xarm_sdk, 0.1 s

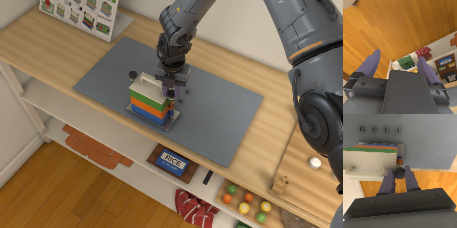R 145 -675 1021, 0 0 -100, -81 59 0, 27. L 385 -75 1012, 0 0 -100, 0 -100 0, 94. Base. Camera 360 -93 1794, -20 -53 -82, -95 32 2
right.set_servo_cartesian([144.5, -674.8, 1020.6, -180.0, -0.1, -125.8])
right.set_gripper_position(242)
left.set_servo_cartesian([384.7, -75.4, 1011.7, 180.0, 0.0, 0.0])
left.set_gripper_position(850)
base.move(0.0, 0.0, 0.0)

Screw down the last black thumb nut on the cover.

right.set_servo_cartesian([144.6, -674.9, 1020.6, -180.0, -0.1, -131.3])
right.set_gripper_position(0)
left.set_servo_cartesian([384.8, -75.6, 1011.7, 180.0, 0.0, 0.0])
